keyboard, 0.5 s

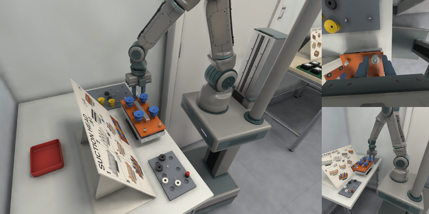R -74 522 726, -1 100 1, 87 0 49, 33. Base. Camera 621, 4 63 78, 100 -7 0

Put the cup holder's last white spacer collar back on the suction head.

> a12 r28
